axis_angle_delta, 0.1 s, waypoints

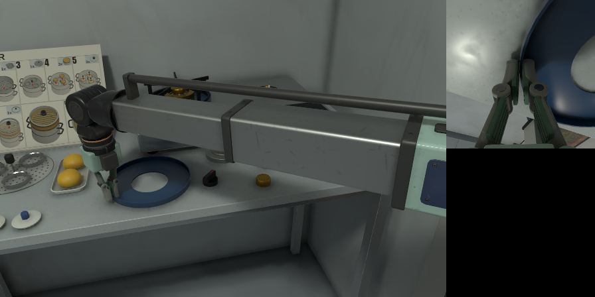R 662 662 20, 0 0 -100, 50 -86 1, 3. Camera -70 530 531, 85 -17 -50, -21 -98 -3

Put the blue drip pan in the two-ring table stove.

position: 0.0 -0.1 5.7; rotation: 0.23 0.43 -0.87 0.9; gripper: 0.0
